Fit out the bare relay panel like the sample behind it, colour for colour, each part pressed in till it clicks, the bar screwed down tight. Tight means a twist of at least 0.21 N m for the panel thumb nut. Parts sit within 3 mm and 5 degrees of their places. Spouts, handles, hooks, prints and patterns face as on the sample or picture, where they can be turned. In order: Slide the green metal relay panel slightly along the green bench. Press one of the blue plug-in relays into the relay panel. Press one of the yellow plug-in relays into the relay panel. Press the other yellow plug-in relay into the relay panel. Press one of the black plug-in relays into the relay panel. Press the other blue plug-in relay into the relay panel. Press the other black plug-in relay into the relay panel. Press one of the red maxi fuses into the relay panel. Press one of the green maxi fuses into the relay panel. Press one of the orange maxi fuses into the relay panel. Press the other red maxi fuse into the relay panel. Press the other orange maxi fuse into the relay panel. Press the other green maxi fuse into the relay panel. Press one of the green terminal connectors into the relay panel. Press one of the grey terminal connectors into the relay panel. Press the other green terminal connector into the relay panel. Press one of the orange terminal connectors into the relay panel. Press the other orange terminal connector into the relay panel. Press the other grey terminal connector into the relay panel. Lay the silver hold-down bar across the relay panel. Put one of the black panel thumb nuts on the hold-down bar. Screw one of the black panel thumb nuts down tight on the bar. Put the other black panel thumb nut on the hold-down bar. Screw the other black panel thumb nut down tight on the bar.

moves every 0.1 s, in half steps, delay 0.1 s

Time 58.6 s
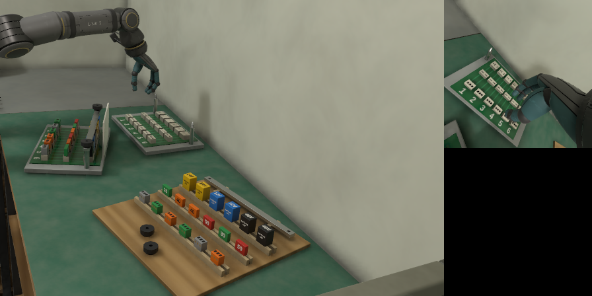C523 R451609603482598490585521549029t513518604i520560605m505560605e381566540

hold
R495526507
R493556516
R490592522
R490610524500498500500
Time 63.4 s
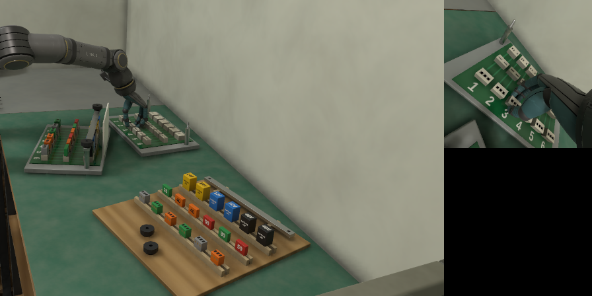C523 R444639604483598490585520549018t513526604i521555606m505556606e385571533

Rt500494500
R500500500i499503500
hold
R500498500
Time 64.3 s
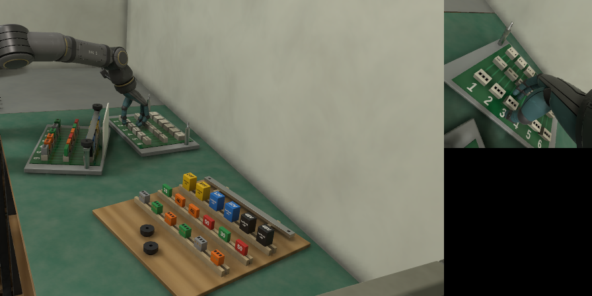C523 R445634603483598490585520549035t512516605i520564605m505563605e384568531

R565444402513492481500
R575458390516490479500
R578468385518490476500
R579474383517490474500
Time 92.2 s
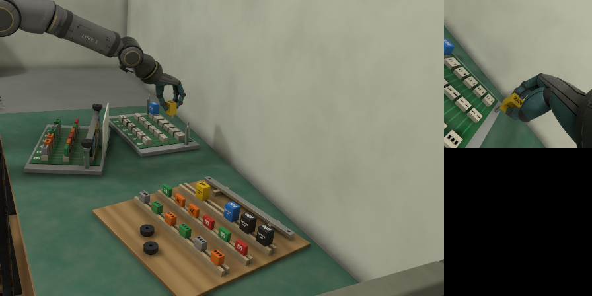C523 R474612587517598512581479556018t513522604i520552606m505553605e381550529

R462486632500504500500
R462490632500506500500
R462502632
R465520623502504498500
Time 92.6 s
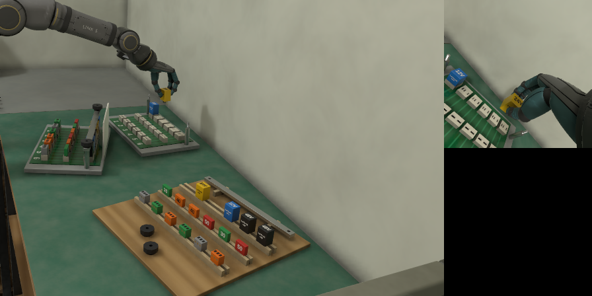C523 R467610610517598511582480553018t513522604i520552606m505553605e377557544

R473544595
R483560562
R492550530
R498528511500500500500t502512497
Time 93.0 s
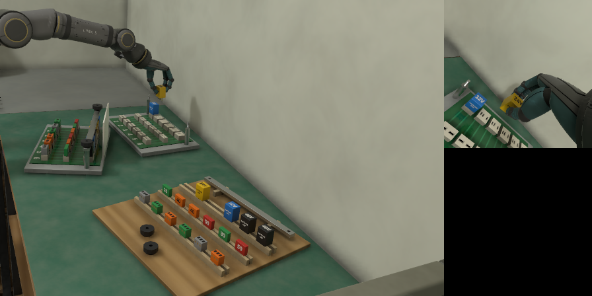C523 R463617626518598511583479552018t513522604i520552606m505553605e376567553

hold
hold
hold
hold
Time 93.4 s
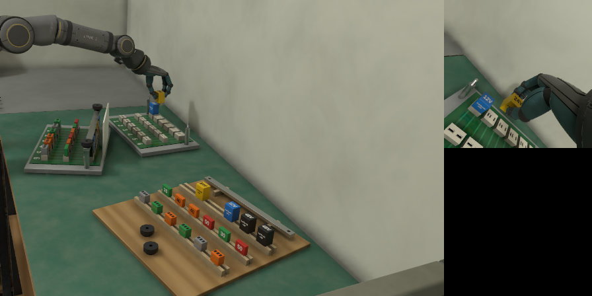C523 R463620627518598511583479552018t513522604i520552606m505553605e377568553

hold
R499498496
hold
R499496496
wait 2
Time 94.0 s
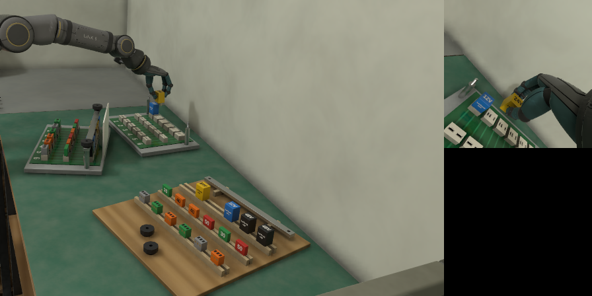C523 R463619626518598511583479552018t513522604i520552606m505553605e376567553

hold
R500518500500504500500
R500538500498506500500
R498554502498506500500
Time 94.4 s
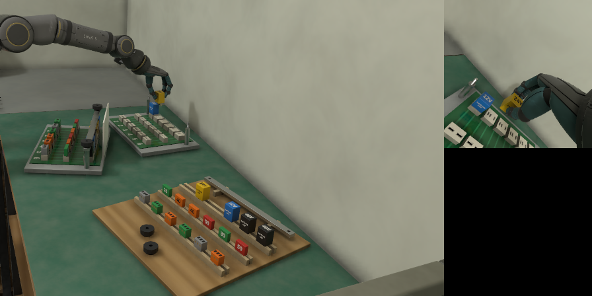C523 R462622626518598511583479551018t513522604i520552606m505553605e376568554

R500554500498504500500
R500544500
R500534498
R500520498
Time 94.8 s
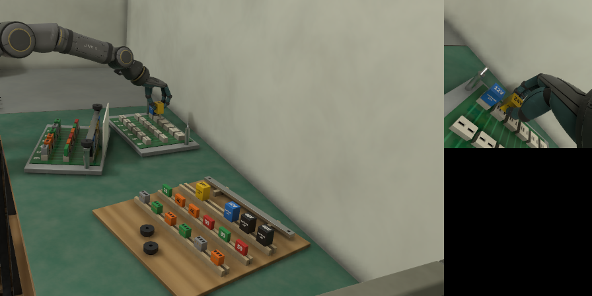C523 R462630627518598509584480550018t513522604i520552606m505553605e376572556

hold
hold
R502504498
hold
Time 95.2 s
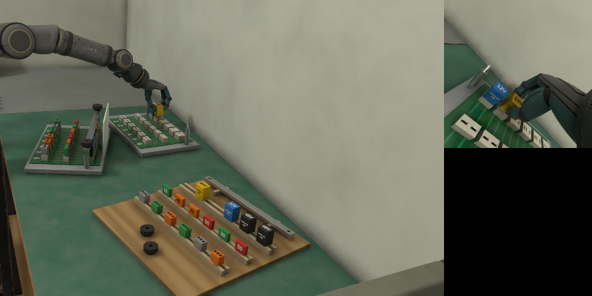C523 R462631627518598510584479550018t513522604i520552606m505553605e376572556

hold
R502510498t503516496i498491498m500494498
R502516498t504525491i498486495m499490496
R502524498t505533485i497482492m499486493
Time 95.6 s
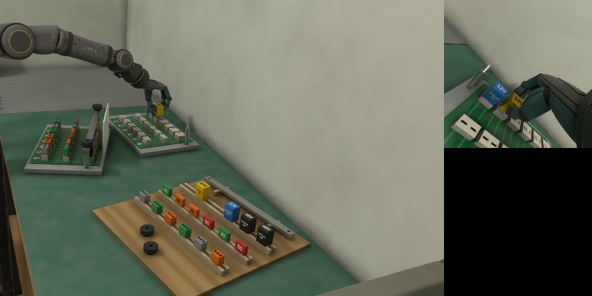C523 R462631627518598510584479550017t513523604i520552606m505553605e376573556

R500530498
R502536498i496482492m500485493
R502538498
R502538498t503532486i497482493
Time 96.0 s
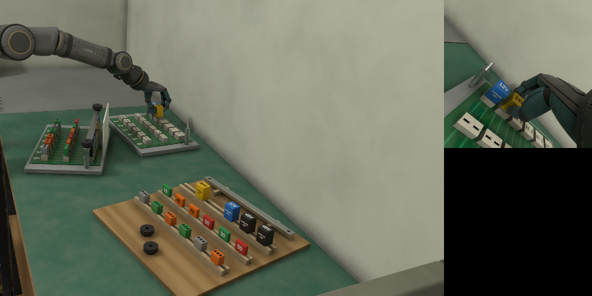C523 R462633627519598511584478550016t513524604i519552605m507553604e376574556

hold
hold
hold
hold
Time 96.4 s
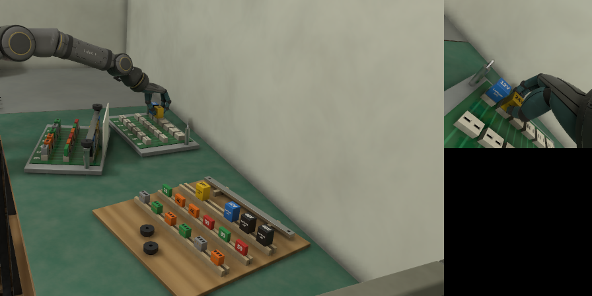C523 R462634626519598511584479549016t513524604i522552605m507553605e377574556

R500516500
R500506500
R500498500
R500494500t502525490i496486495m498488495
Rt501509498i498495499m499496499
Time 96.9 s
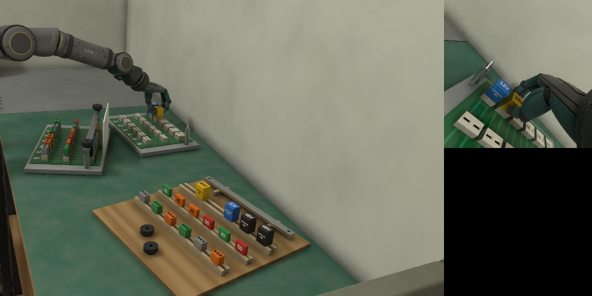C523 R462633626518598509585480549016t513524604i522552606m507553605e376573556

R500498500500500500500t500499500i500501500m500501500
R500498500t500499500i501501500
R500492500t500499499i501502499m500502499
R500468498t500499500i500502500
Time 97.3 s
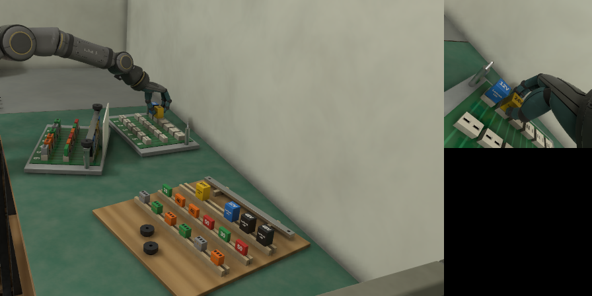C523 R462633627518598509585480549021t513521604i522554606m507555605e376573556

R501438494t500495500i500507500m500505500
R508410478500498500500t500491500i499510500m500508500
R514400457t500494500i498508499m499507500
R523412426500496502500t500497500
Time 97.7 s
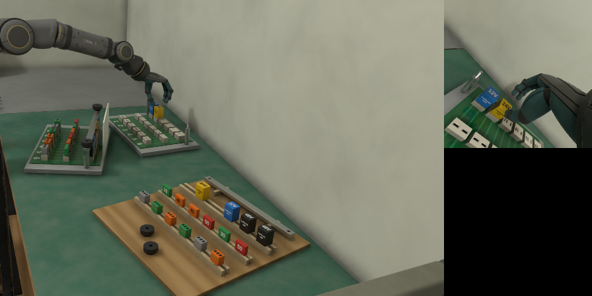C523 R463621624518598510584480550035t513515604i521563605m507562605e376566553

R528436401500496502500i499501500
R533464384500494502500t500501500
R535484377498494502500m499500500
R537494375498492502500
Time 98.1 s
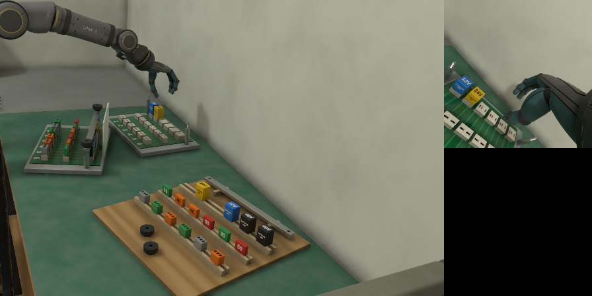C523 R469612606517598510583481552037t513515604i520564605m506564605e378554541

R537498373498492502500
R539498372
R537498373498494502500
R537498375498494502500
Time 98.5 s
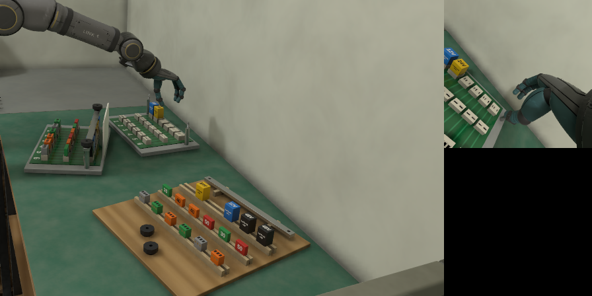C523 R475612585515598510581482556036t513515604i520564605m505564605e382550527

R537498373498492502500
R539498372500492502500
R539500372500492502500
R539504374500494502500
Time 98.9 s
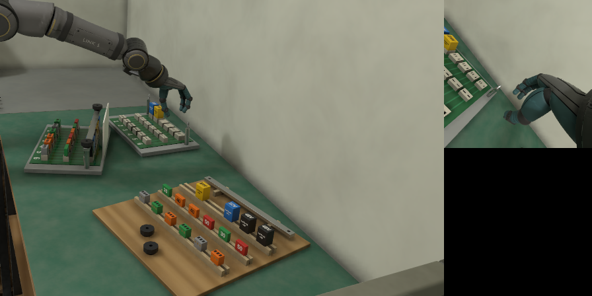C523 R481612563514599510578483560036t513515604i520564605m505564605e385551512

R535510377498494502500
R533532386
R529554399500496502500
R521574429500496502500
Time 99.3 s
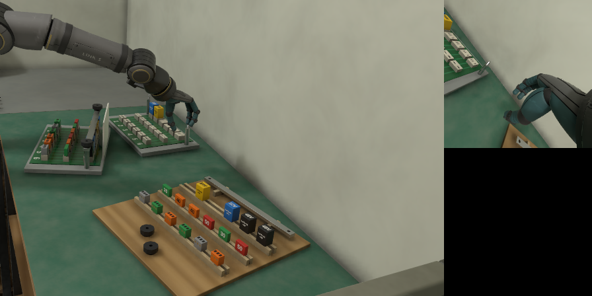C523 R487616543512599510577484562036t513515604i520564605m505564605e389557502

R512578457
R505556483
hold
hold
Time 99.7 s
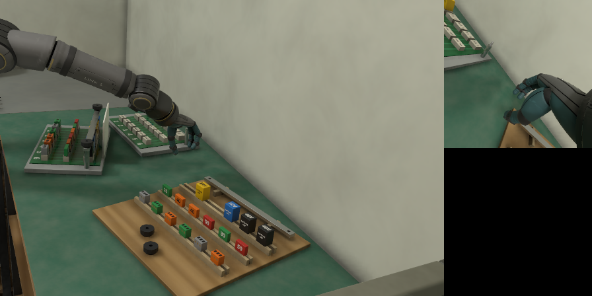C523 R489627538512599510576484563036t513515604i520564605m505564605e392562498

R500500500
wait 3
R498500502
hold
hold
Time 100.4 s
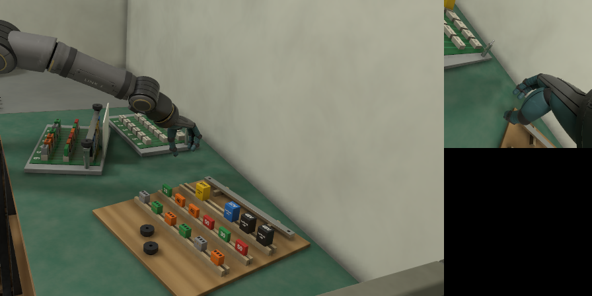C523 R489627538512599510576484563036t513515604i520564605m505564605e392562499

hold
hold
B500496500
B499485500
B497469500
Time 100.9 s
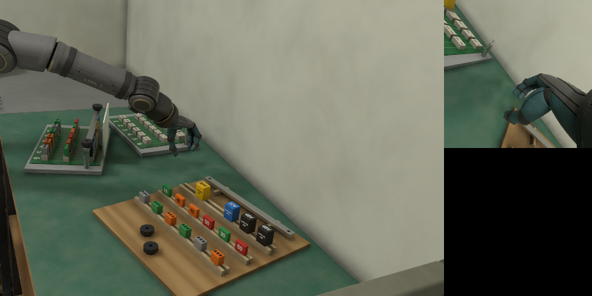C523 R489627537512599510576484563036t513515604i520564605m505564605e393562497

B495454500
B495444501
B495441501
B495444501
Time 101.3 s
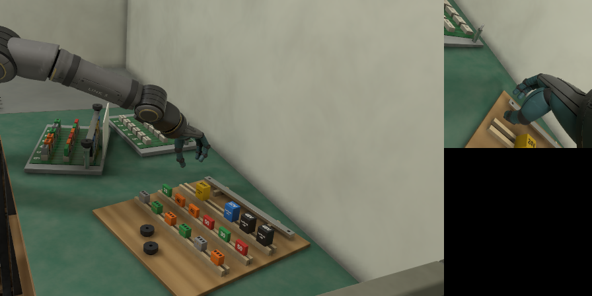C523 R497627517512599510576484563036t513515604i520564605m505564605e400562478

B495453500
B497467500
B499483500
hold
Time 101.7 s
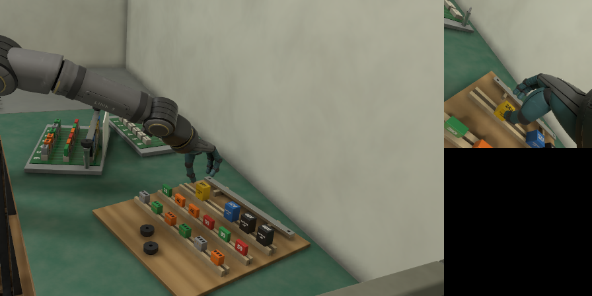C523 R503627503512599511576484563036t513515604i520564605m505564605e406562464

hold
hold
hold
hold
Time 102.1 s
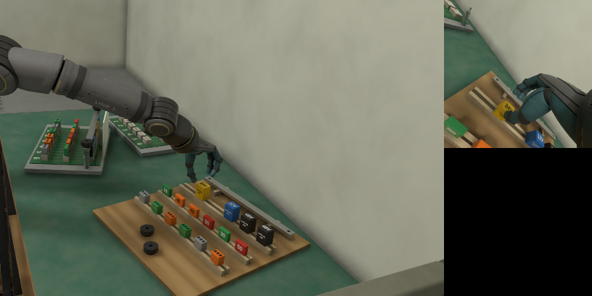C523 R503627504512599510576484563036t513515604i520564605m505564605e406562464

hold
R504520497
R507538497
R507550497
R504544497
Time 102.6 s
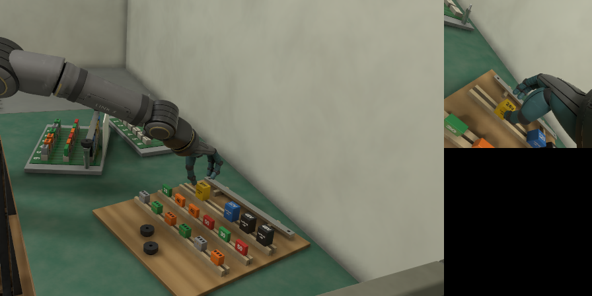C523 R503631503512599510576484563036t513515604i520564605m505564605e407566464

R500528500
hold
R500502500
Rt500502500i500497500m500498500
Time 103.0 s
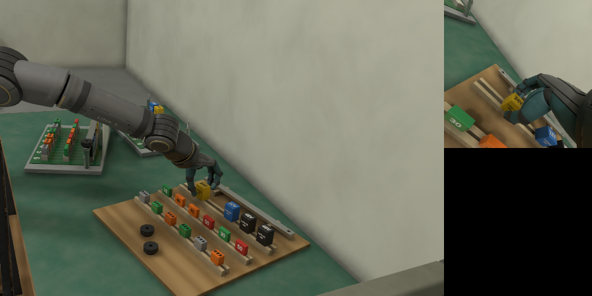C523 R503635503512599510576484563036t513515604i520564605m505564605e408567463

Rt500505500i500495500m500496500
Ri500495500
Ri500495500m500496500
Rt500503500i500495500m500496500
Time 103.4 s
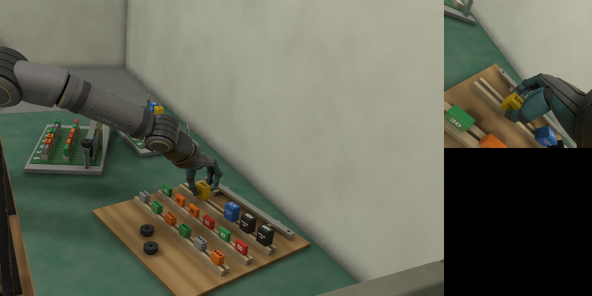C523 R503635503512599510576484563027t513519604i520559605m505560605e408567463

Rt500503500i500495500m500496500
R500500500t500503500i500495500m500496500
Rt500503500i499494500m500496500
Rt500499500i499499499m500496500
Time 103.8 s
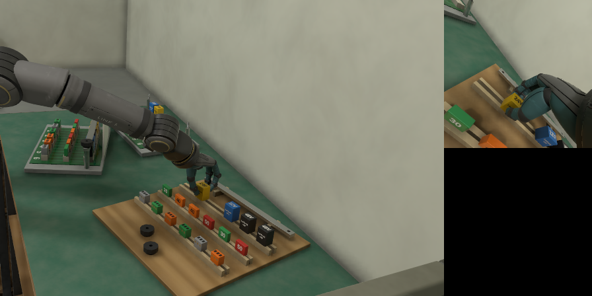C523 R504635503512599510576484563020t513522604i521554606m505555605e408567463

Rt499500500i499498499m500501500
Rt500505499i500497499m500500499
Rt501510498i500495499m500498499
Rt501512497i499494498m500496498
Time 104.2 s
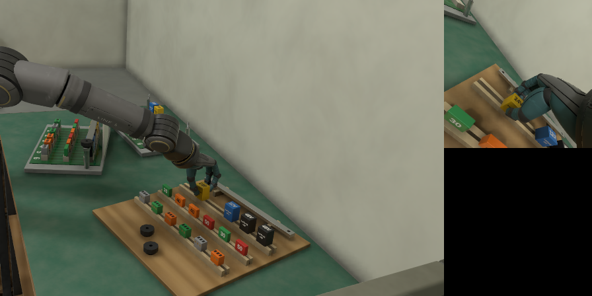C523 R503635503512599510576484563019t513522604i520553605m505555605e408567464

Rm500496499
Ri499493499m500496499
Ri499493499
hold
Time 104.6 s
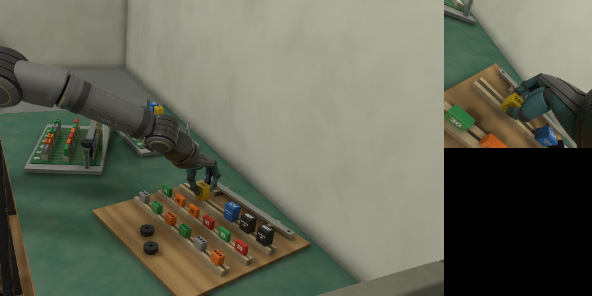C523 R503635503512599510576484563018t513523604i520553606m505554605e408567463

hold
R499470504
R496442513
R491418540500502500500
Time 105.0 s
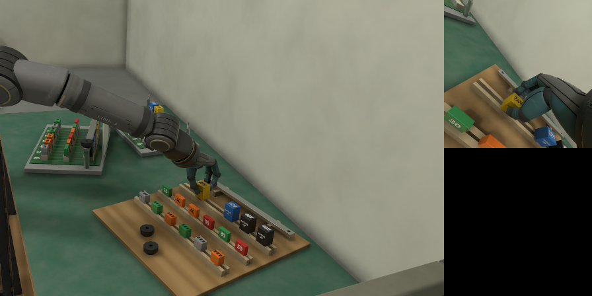C523 R503632504512599510576484563018t513523604i520553606m505554605e407565464

R485416568500504500500
R478430598
R475446615500506500500
R473460623500508500500
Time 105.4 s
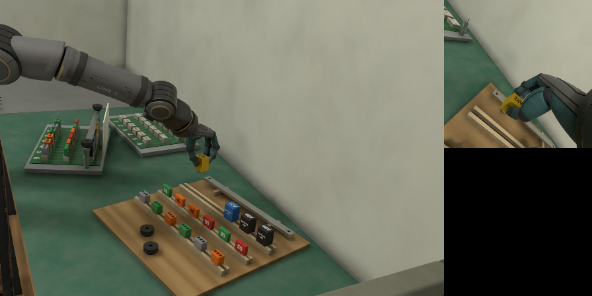C523 R500619518512599510577484561018t513523604i520553606m505554605e404557472

R472466628500508500500
R472466628500508500500
R471468626500508500500
R473468625500508498500
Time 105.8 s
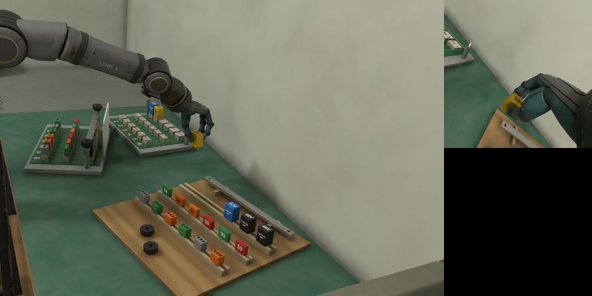C523 R495614540512599509580485557018t513523604i520553606m505554605e401554486

R473470625500508498500
R474476627500508498500
R473488623500506500500
R477514602500506500500
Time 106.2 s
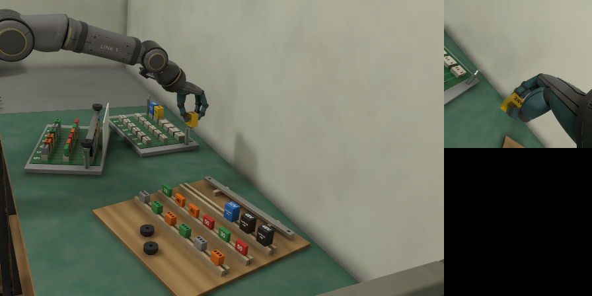C523 R491610561513599508583484554018t513523604i520553606m505554605e398557501

R483534572
R491534540
hold
hold
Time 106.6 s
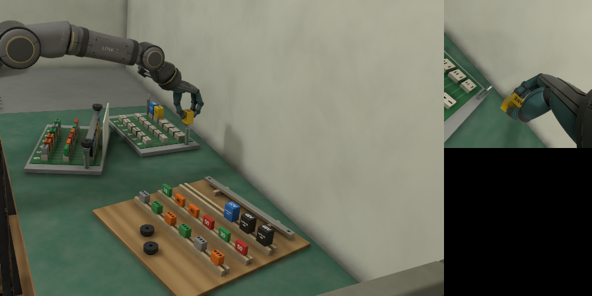C523 R488614571513599508584484552018t513523604i520553606m505554605e397563507

Rt502510498m499495498
hold
hold
hold
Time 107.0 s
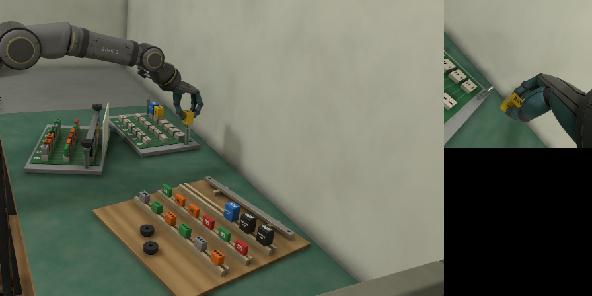C523 R489614571513599508584484552018t513522604i520553606m505553604e397563507

hold
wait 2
B500503500
B501513500
R500498498 B502528500
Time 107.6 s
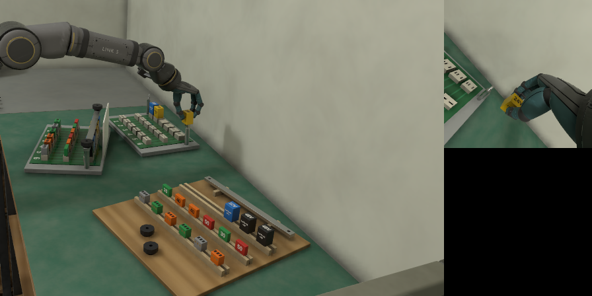C523 R488614572513599508584484552018t513522604i520553606m505553604e397563509

B503543501
B503554501
R498500502m500497499 B503561501
B504565500
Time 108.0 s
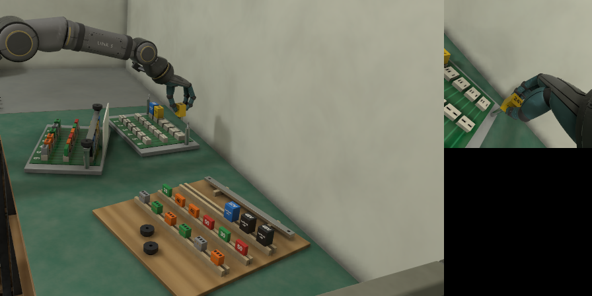C523 R480614591513599508584484553018t513522604i520553606m505553604e388563527

B504564501
B504559501
B503550501
B502539500
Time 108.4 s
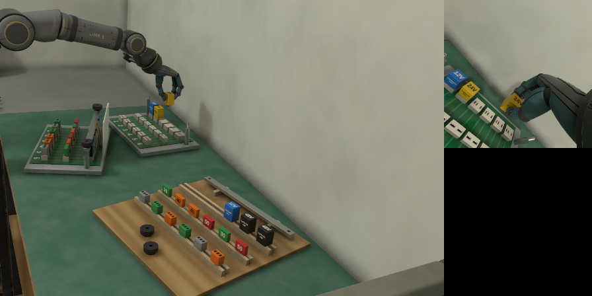C523 R470615614513599508583484553018t513522604i520553606m505553605e379563550

B501524500
hold
hold
hold
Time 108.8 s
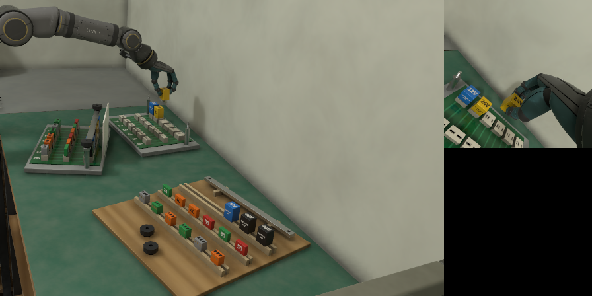C523 R467615619513599508584484553018t513522604i520553606m505553605e376563555

hold
hold
hold
hold
R502524500502502500500
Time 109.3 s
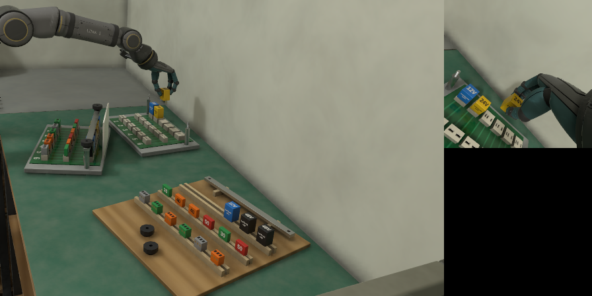C523 R467615619513599508583484553018t513522604i520553606m505553605e376563555

R502552500
R502576500504504499500
R500578500
R500566498
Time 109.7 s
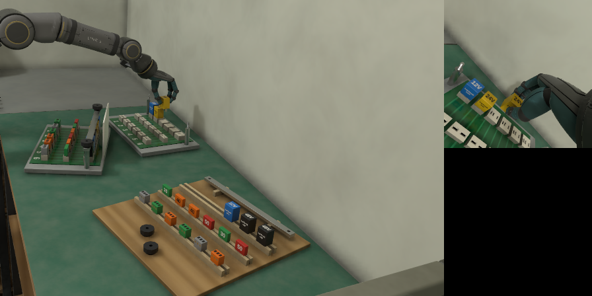C523 R468625619514599510584483551018t513523604i520553606m505553605e377566556

R500550498
R500530498
Rt500510497
hold
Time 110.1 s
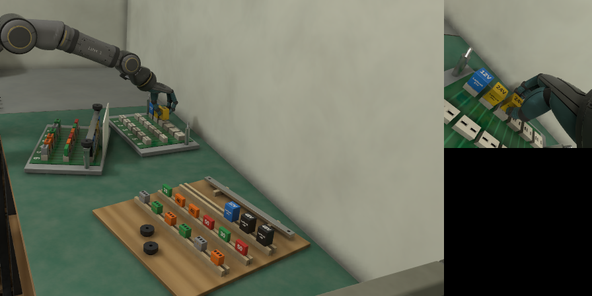C523 R467631619514598510584482551018t513523604i520552606m505553605e378568556

hold
hold
R502510500t502518494i499490496m500493497
R502516500t504528489i498485494m500488495
R500524500t504531487i497484493m500486494
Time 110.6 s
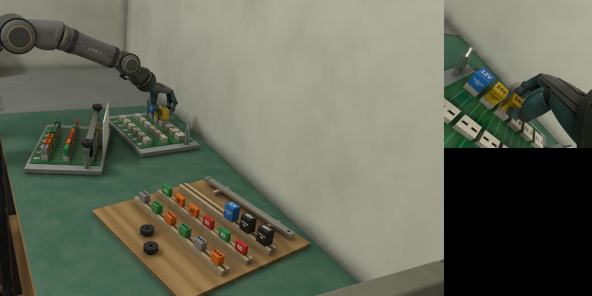C523 R468631619514598510584482551017t512523604i520552605m505553604e378568557

R500530498t504531486i497483493
R500538500
R502538500
R502538500
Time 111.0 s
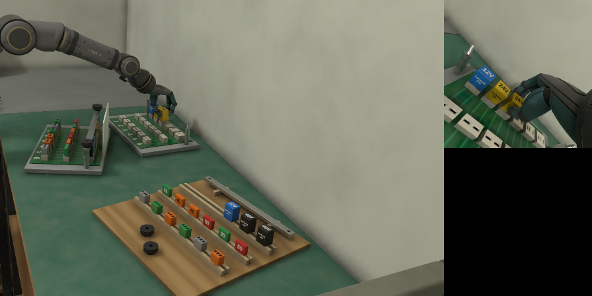C523 R467633619515598511584482550016t512524604i522551605m506553604e378569557

hold
hold
hold
R498516500
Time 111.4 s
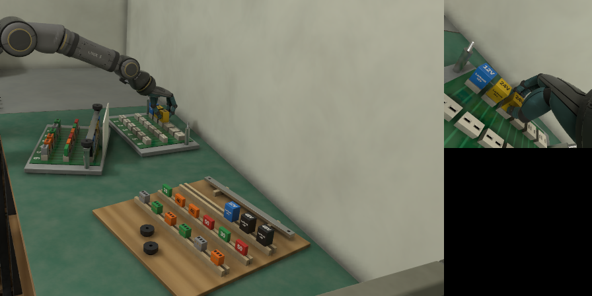C523 R468634619515598511584482550016t513524603i522552605m506553604e378570557

R498506500
R498498502
R498494502t503524491i496487495m498489495
Rt501508498i498496499m499496499
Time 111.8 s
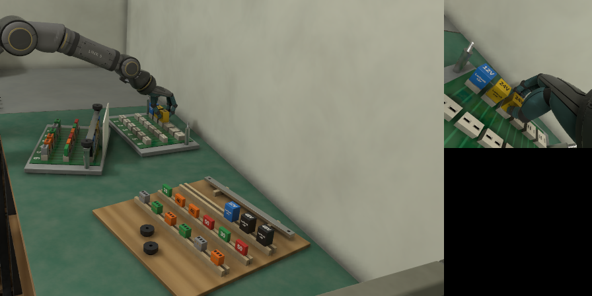C523 R468633619514599510585483550016t513524603i522552605m506553605e378569557

R500498500t500499500i500501500m501500500
R500498500i501501500m501501500
R500492500t500499500i501502500m501502500
R500466498t500499500i501502500m500502500
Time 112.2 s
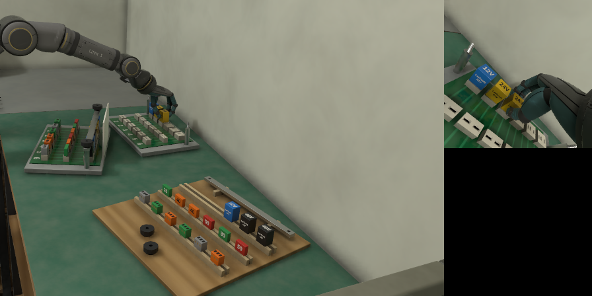C523 R468633619514599510584483551021t512522604i522554606m507555605e378569557

R501434494500498500500t501495500i500507500m500506500
R506404477t501491500i499509500m499507500
R512392455500496500500t500494501i498507500m499506500
R520402425500492500500
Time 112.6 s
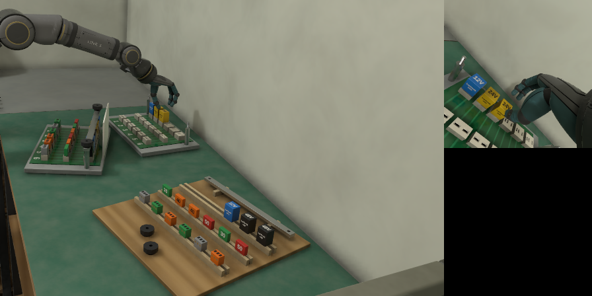C523 R468620616514599510584483552035t513515604i522563606m506562605e377562553

R527424399498490500500
R533452377498490502500t500501500i499500500
R536468371498490500500
R536480367498490500500
